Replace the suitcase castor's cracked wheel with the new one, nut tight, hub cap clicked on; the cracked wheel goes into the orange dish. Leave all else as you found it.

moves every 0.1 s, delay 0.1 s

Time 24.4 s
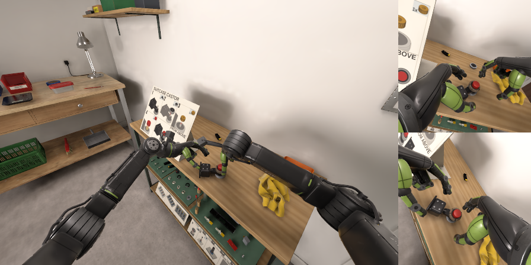C534 R527614365498600500519500598070t515504624i524590625m506590625r490540566l479539560e589585302 L506615373576558472465500406071t515497624i524410626m506410625r490460566l478461559e430600295

hold
R500500499
hold
hold
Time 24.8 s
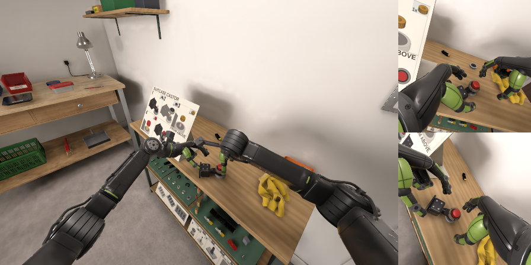C534 R527614365499600500519500598070t515504624i524590625m506590625r490540566l479539560e588585303 L506615373576559472465500406071t515497624i524410626m506410625r490460566l478461559e430600295

L499498499
R500500499 L499497499
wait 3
Rm500499500
Rt500496501i498505501m499487497
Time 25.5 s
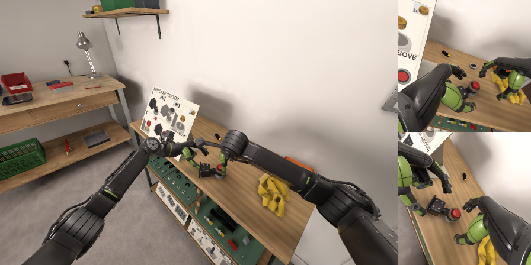C534 R527615365499600500519500598070t515504624i524590625m506590625r490540566l479539560e588585303 L506615373576559472465500406071t515497624i524410626m506410625r490460566l478461559e430599295

Rt500490500i495511500m499466481
Rt500486500i493514499m499459463
Rt501488499i494510498m501468458
Ri498505499m500488470
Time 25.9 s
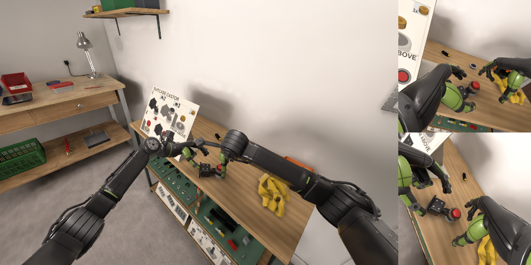C534 R527615365499600500519500598070t515490624i517604624m505547591r490540566l479539560e588585303 L506615373576559472465500406071t515497624i524410626m506410625r490460566l478461559e430599295

Ri498501499m501496485
Rt500499500i499500500m500500493
hold
Rt500504501i500497501
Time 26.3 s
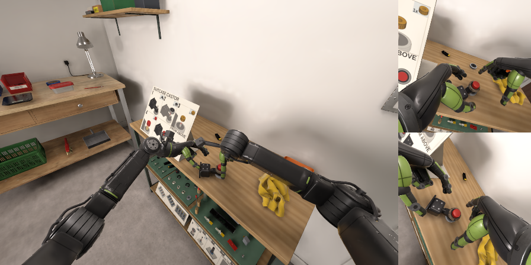C534 R527615365499600500519500598071t515488623i515606624m506544575r490540566l479539560e589585303 L506615373576559472465500406071t515497624i524410626m506410625r490460566l478461559e430599295

R499500501t500513501i500486501 L501502499500497500500
R499502503t500513501i500489501 L504507501500492501500
R500503504t500512500i500487495 L507513502500487501500
R500503504i500487486 L509516503500484500500
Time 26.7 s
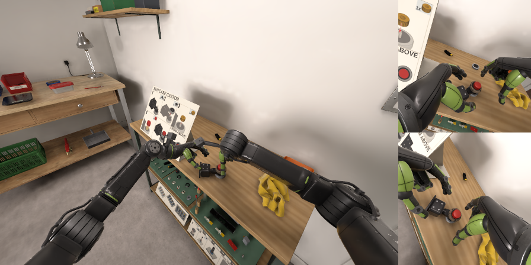C534 R527615366499600500519500598055t515499624i515593625m506544574r490540566l479539560e588585303 L507617374578559478473500404071t515497624i524410626m506410625r490460566l478461559e429601294

R500503504i501486483 L508520503500485500500
R500503505i501489487 L506523502500489500500
R500503505t500505494i500497495 L503525500500494500500
R499502504t501511485i500497499 L501524499t500496500i500502500m500502500
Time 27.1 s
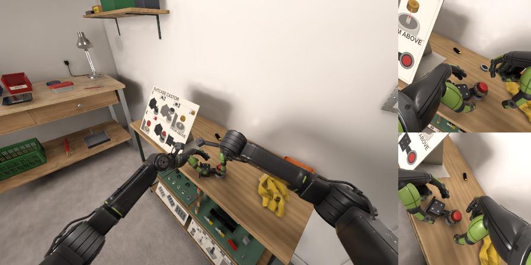C534 R527617368499600500519500598040t516505623i516576608m506544574r490540566l479539560e587585303 L510628376580559493491500400071t515497624i524410626m506410625r490460566l478461559e431608289

R499502504t500511483i500497500 L499516499t500486500i500511500m500512500
R500503505t500509487 L499507499i500511500
R500503505t499500501 Lt500488500i500511500m500512500
R500503504t500508499i502490497m501500498r500501498l500501498 Lt500490500i500512500m500501500
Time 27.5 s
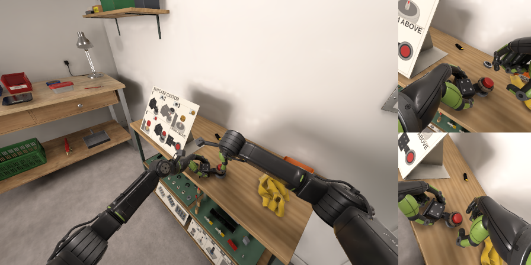C534 R527619370499600500519500598026t516517607i516573608m506544574r490540566l479539560e586585303 L510633376580559493492500400050t515485624i524420626m506420625r490460566l478461559e432609288

R500503504t500503499i500499500m501500500r500501500l500501500 Lt501489498i499506499m500506498
R500503504t501510494i501493498m500500499r500500499l500500499 Lt503467491i498515497m500516495r500500498l501500498
R499503505t501499498i499505501 Lt505449479i497526493m499526491r500500497
R499503504i499504501m500500501r500500501l500499501 Lt506448476i498528492m499527490l501500497
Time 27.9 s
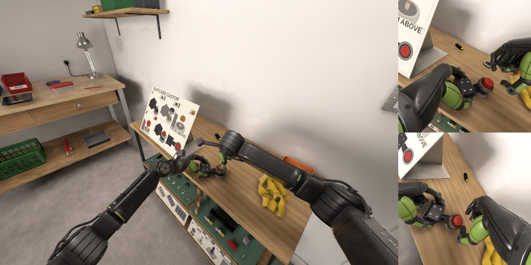C534 R527621373499600500519500598017t516524606i517568606m506544573r490540565l479539559e585585304 L510633376580559493492500400046t515483624i523422625m506422625r490460565l479461558e432609288

R500502503l500500501 L500500499t507447475i498531491m499529489r500500497
L500502499t507447475m499530489r500500497l501500498
L500504499l500500498
L500506499r500500497l500500498
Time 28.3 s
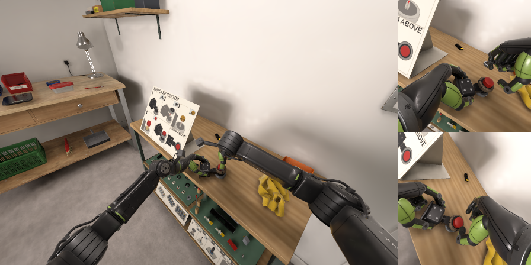C534 R527622374500600500519500598023t517521606i517573608m507544574r490540566l479539560e585585304 L510633377581559493492500400045t516482624i525422625m506422625r490460561l479461555e432609288

L500508499
L500509498m499529489r500499497l500499498
L500510498
hold
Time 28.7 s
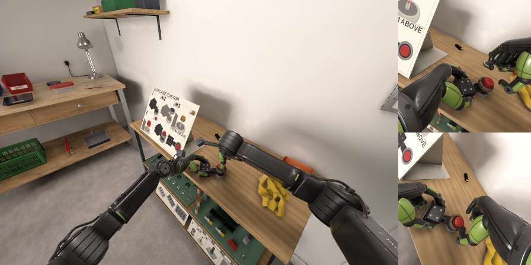C534 R527622375500600500519500598023t517521606i517573608m507544575r490540566l479539560e585586305 L510633377581559494492501400045t517482624i525422625m506422625r490460558l479460553e433609288

Lt504447474r499499499l500499498
hold
hold
Lr500499499
hold
hold
R500499500
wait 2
R501507500
R501515501
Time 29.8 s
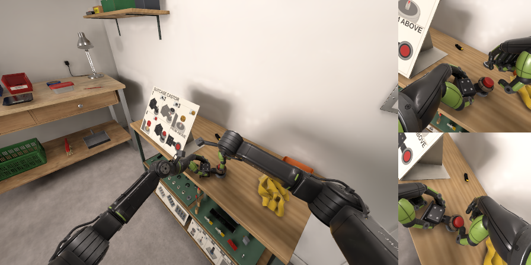C534 R527622375500600500519500598023t517521606i517573608m507544575r490540566l479539560e585585305 L510633377581558494492501400045t517482624i525422625m506422625r490458556l478459551e433609289

R501517501
R500513500500500500500
R501510500
R501508500 Lt503447475i496531491m499528490r500499499
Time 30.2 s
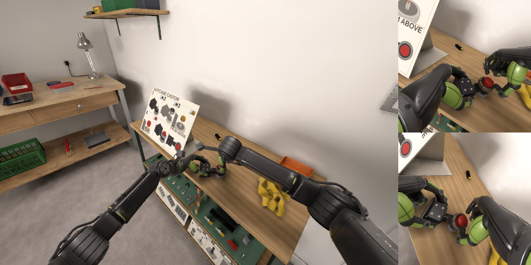C534 R527628375500600500519500598023t517521606i517573608m507544575r490540566l479539560e584588304 L510633377581558494492501400045t517482624i525422625m506422625r490458556l478459551e433609289

R500505500
hold
hold
Rt500506500i501494500
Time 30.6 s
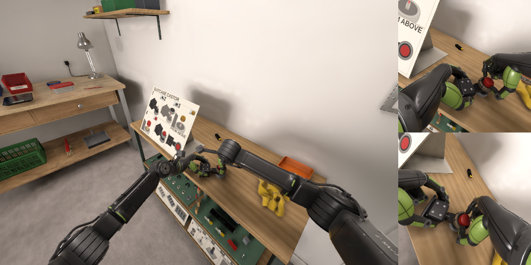C534 R527630375500600500519500598023t517521606i517573608m507544575r490540566l479539560e584589304 L510633377581558494492501400045t517482624i525422625m507422625r490457556l478459551e433609289

Rt501512500i502488500
Ri502488500
Rt500503500i500498500
Rt500508496i501491494m500500498r500500498l500500499
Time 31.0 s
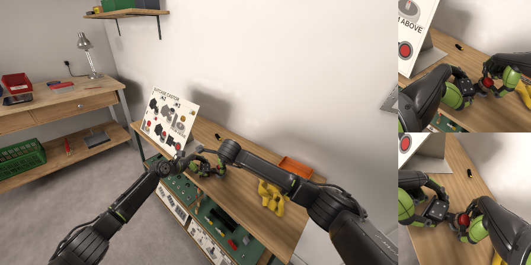C534 R527630375500600500519500598014t517526608i518566609m507544575r490540566l479539560e584589304 L510633377581558494492501400045t517482624i525422625m507422625r490457556l478459551e433609289

Rt502520489i504481486m500500497r500500497l501500497
Rt504528484i506474481
R500498500497500500500i506475483m500500497r500500497
R500497500493500501500t504527486i506475484m500500497r500500497l501500497
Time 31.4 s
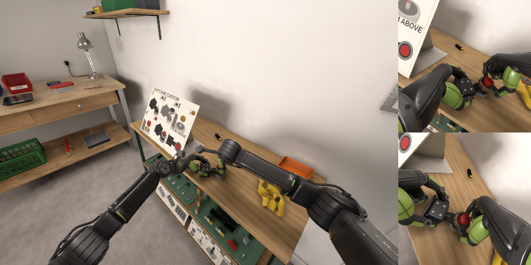C534 R527630375500600498519502598014t517526607i517566607m507544571r490540563l479539557e584588304 L510633377581558494492501400045t517482624i525422625m507422625r490457556l478459551e433609289

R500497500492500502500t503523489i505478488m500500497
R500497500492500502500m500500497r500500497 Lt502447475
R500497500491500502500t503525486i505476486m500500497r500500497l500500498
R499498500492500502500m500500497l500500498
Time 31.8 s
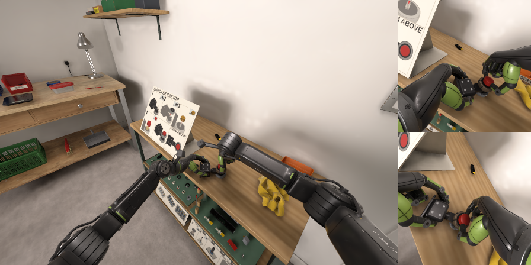C534 R527630375498599488519512597013t517527607i517566608m507544568r491540560l480539554e582587305 L510633377581558494492501400045t517482624i525422625m507422625r490457556l478459551e433609288

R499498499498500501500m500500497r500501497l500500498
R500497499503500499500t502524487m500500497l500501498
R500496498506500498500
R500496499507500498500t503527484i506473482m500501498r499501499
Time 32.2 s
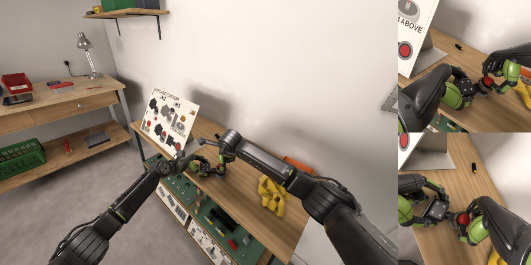C534 R527629375497599486519514597013t518527607i517566608m507544564r491541557l479540552e581585306 L510633377581558494492501400045t517482624i525422625m507422625r490457556l478459551e433609288

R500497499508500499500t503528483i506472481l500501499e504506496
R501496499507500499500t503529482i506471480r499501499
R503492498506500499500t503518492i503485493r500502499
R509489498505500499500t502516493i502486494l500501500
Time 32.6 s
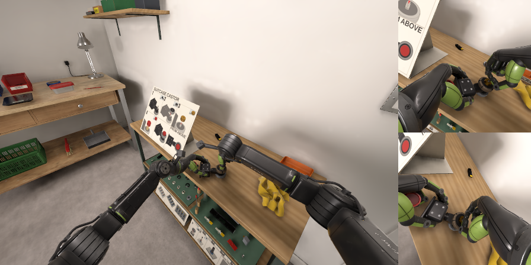C534 R527627375499600497519504598000t519540601i520552601m507545563r490542556l478541551e583587304 L510633377581558494492501400045t517482624i525422625m507422625r490457556l478459551e433609288

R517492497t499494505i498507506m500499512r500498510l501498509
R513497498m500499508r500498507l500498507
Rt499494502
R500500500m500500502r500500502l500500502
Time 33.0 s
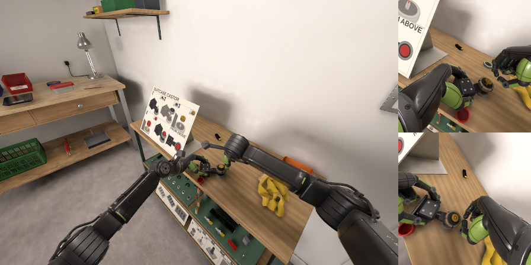C534 R532625374499600500519500598000t518536606i519557607m507544571r490541563l479539557e588586303 L510633377581558494492501400045t517482624i525422625m507422625r490457556l478459551e433609289

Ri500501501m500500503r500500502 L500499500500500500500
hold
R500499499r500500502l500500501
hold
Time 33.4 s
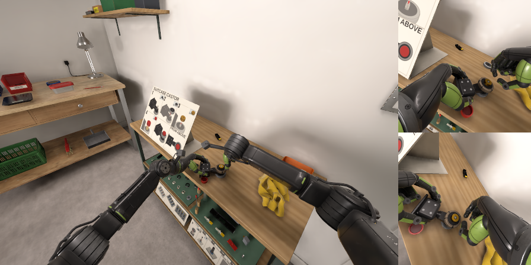C534 R532625374500600500519500598001t517535606i518559608m507544574r490541565l479539559e588586302 L510633377581558494492501400045t515482624i524422626m506422625r490457556l478459551e433609288

hold
L499501498
R498499496500500501500t500490501i499509500 L500499499
R495498489501500503500t499484501i498516499 L502496503
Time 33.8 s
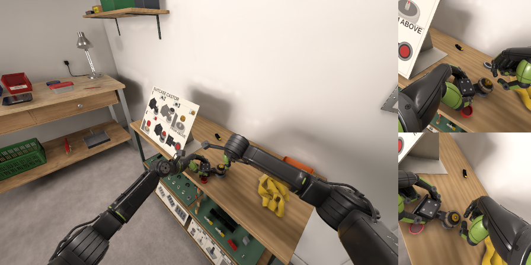C534 R532625374499600500519500598001t517535606i518559608m507544574r490541566l478539559e589586302 L510633377581558494492501400045t515482624i524422626m506422625r490457556l478459551e433609288

R492497483502500506500t499486501 L505493508
R490497480502500507500t499491501 L509494513
R489498480501500507500t500497499 L512496516
R487500481501500507500t500499499 L513497519
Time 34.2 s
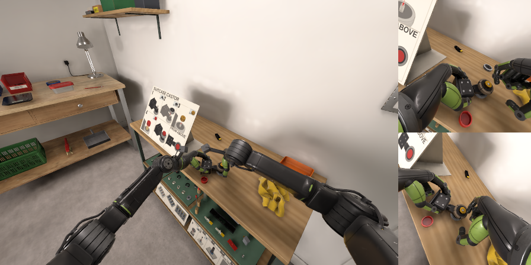C534 R528624367491600502519500598025t516519607i517575607m507544574r490541566l478539559e592588299 L513632381581559494492501400045t510482624i524423626m507421625r490457556l478459551e436607291

R485501484501500508500 L512497519t510449477i497529491
R484503487502500508500 L511497517
R483504492502500508500 L508497512t511450478i496528492m499528490
R482507496502500508500 L504498505
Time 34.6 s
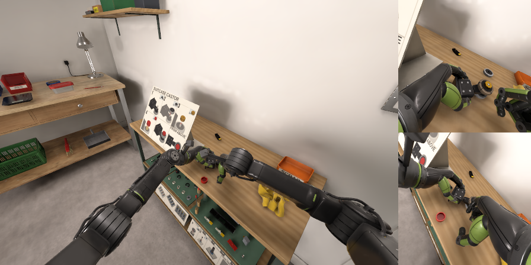C534 R521625361480598504519500598025t516519606i516575607m507544574r490541566l478539559e593592296 L518631389581559494492501400044t509482624i525424625m507421625r490457556l478459551e446600297

R481509500501500507500
R480510503501500507500 Lt511450478
R480509505502500507500 Lt512449477
R482510505502500506500 L499498499
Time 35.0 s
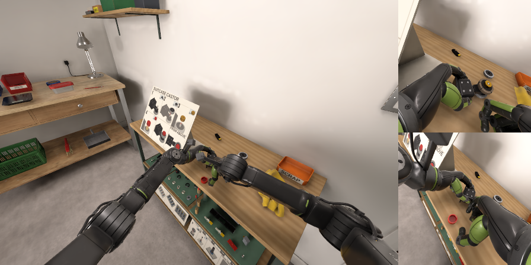C534 R513629362469595506519500598025t516519606i516575607m507544574r490541566l478539559e590596295 L519631390581559494492501400045t512482624i523423626m507422625r490457556l478459551e449598298

R486508504501500505500e489510498
R493503501 L499497498500500499500
R498500499
hold
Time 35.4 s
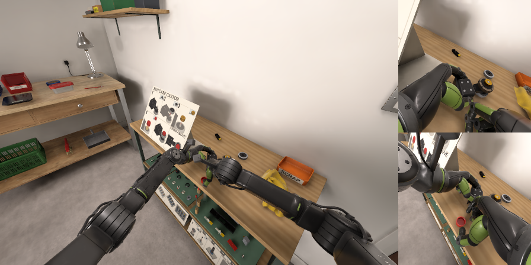C534 R508632363463593507519500598025t516519606i516575607m507544574r490541566l478539559e586600294 L519631390581558494492501400045t515483624i523423626m507422625r490457556l478459551e449598298

L500498499
hold
hold
hold
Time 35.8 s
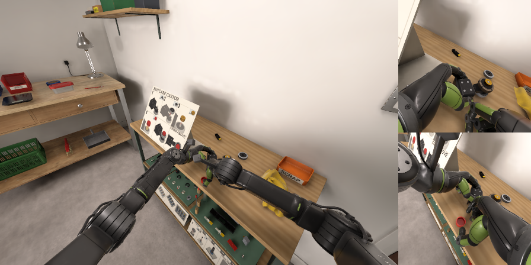C534 R508632363463593507519500598025t516519606i516575607m507544574r490541566l478539559e586600294 L519631390581558494492501400045t515483624i523423626m507422625r490457556l478459551e449598298

L499498498
R499498499
R498498499 L499498497
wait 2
L499498499
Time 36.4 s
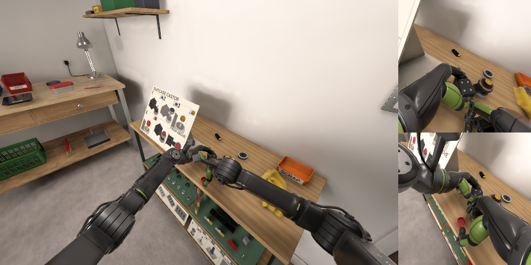C534 R508632363464593507519500598025t516519606i516575607m507544574r490541566l478539559e586600295 L519631390581558494492501400045t515483624i523423626m507422625r490457556l478459551e448599298

hold
R498505500
R495513502
R495516502
R497515500
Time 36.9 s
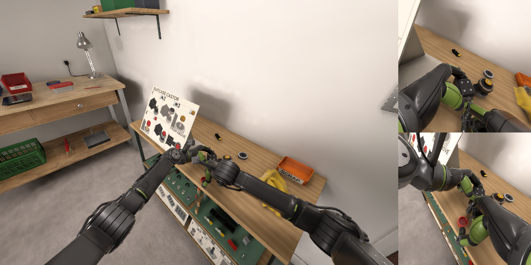C534 R507636364464593507519500598025t516519606i516575607m507544574r490541566l478539559e585600294 L518631390581559494492501400045t514482624i523423626m507422625r490457556l478459551e448599298

R499514499
R500511500i500501501
R500506500
hold
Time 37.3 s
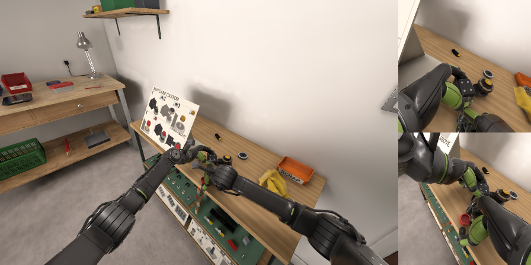C534 R506641364464593507519500598025t516519606i516575608m507544574r490541566l478539559e584602293 L519631390581558494492501400045t515483624i523423626m507422625r490457556l478459551e448599298

hold
Rt500503500i500496500
Rt501512500i501488500
R500499499t501511500i501488500
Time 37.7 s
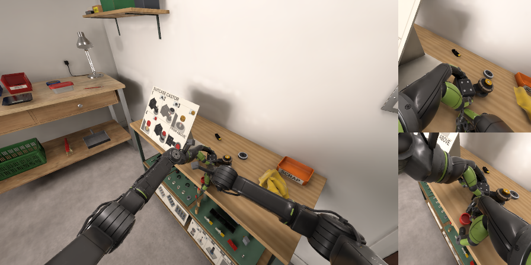C534 R506641364464593507519500598023t516520606i516573608m507544574r490541566l478539559e584603293 L519631390581558494492501400045t515483624i523423626m507422625r490457556l478459551e448599298

Ri501494500
Rt500497500i501498499
Rt499497499i501495497m500500499r500500498l501500499
Rt499500498i501492496m500500497r500500497l501500497
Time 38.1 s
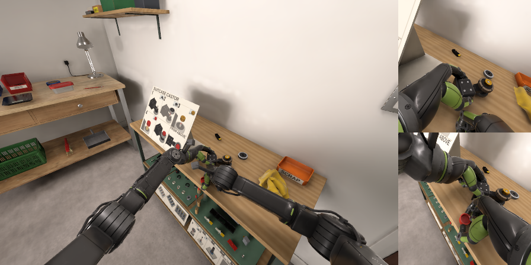C534 R506641364464593507519500598016t517525607i517567609m507544574r490541566l478539559e584603293 L519631390581558494492501400045t515483624i523423626m507422625r490457556l478459551e448599298

Rt500504498
Rt501508497i501493498m500500497r500500497
R501493498501499498500t501508498i501492498m500500497r500500497l501500498
R504486496501497496500m500500497l501501498
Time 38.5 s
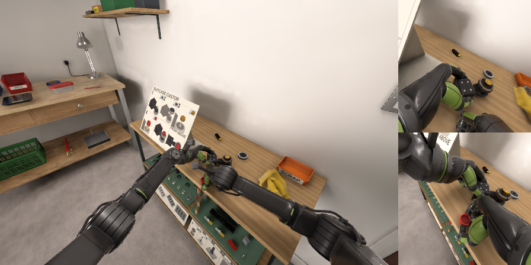C534 R507641364464593507519500598014t517525606i517565608m507544570r490540562l479539557e584603293 L519631390581558494492501400045t515483624i523423626m507422625r490457556l478459551e448599298

R509486494501494492500m500500497r500500497l501501498
R513492492501491488500i502491496m500500497l500500498
R515496491501490486500m500500497r500501497l500500498
R516497491501490485500
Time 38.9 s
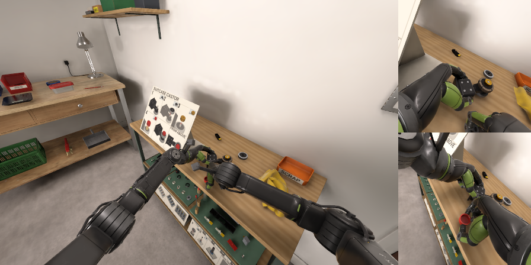C534 R512637362476597506509496600014t517526607i518565609m507544566r490540559l479540554e587599295 L519631390581558494492501400045t515483624i523423626m507422625r490457556l478459551e448599298

R516497490501489485500m500500497r500501498l500501498
R516497490501489485500
R516497490501490485500i501490496m500501498r499501498
R515497490501490485500
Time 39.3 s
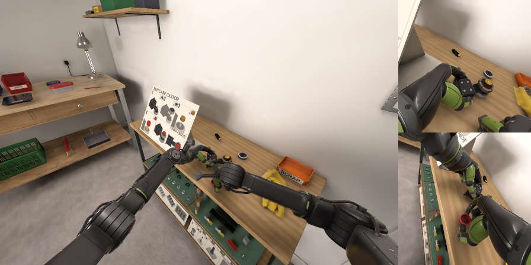C534 R520637358497600506492494599014t517526607i518565609m507544563r490541557l479541552e592594296 L519631390581558494492501400045t515483624i523423626m507422625r490457556l478459551e448599298

R516497490501489485500l500501499
R515497490501489486500
R515498490501490485500
R514498490501491484500e504496500
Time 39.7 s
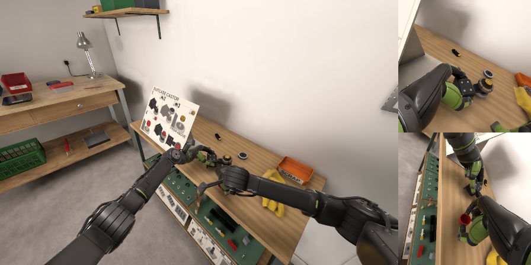C534 R527636354517598509475496597014t517526607i517565609m507545563r490542556l478542551e596589296 L518631390581558494492501400045t515483624i523423626m507422625r490457556l478459551e448599298

R512499491502493484500
R510499492503495484500
R506499494504496483500
R503500495505498482500e487493512
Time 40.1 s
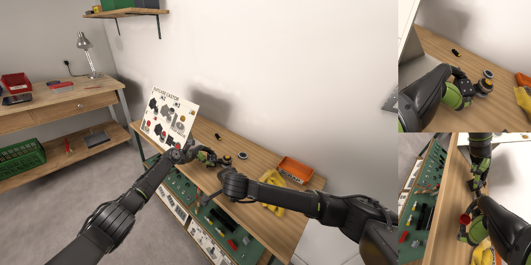C534 R534636351542589516464500593014t517526607i517565609m507545563r490542556l478542551e596587297 L518631390581558494492501400045t515483624i523423626m507422625r490457556l478459551e448599298

R501501495506500483500e483483518
R500501495506500483500e480475522
R501500496506500483500e476474522
R502501496506500483500e473479519
